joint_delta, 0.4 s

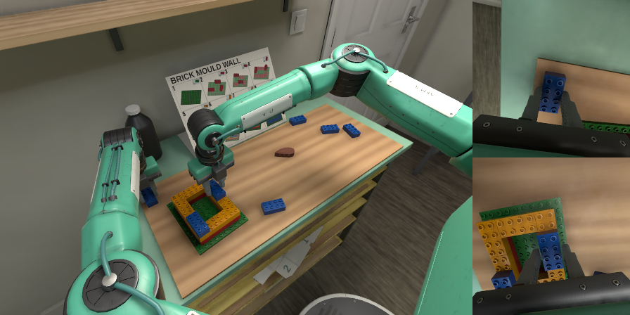R joints 104 6 -104 77 -76 80 79, 626 57 78, 3 -1 -100, -18 -98 0, 36. L joints 93 18 -100 49 98 -85 16, 789 186 31, 0 0 -100, -25 -97 0, 30. Torso joints 552. Camera 287 315 600, 50 -52 -70, -74 -67 -4

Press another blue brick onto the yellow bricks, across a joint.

R502499502496506508497508 L501503501504500498487490
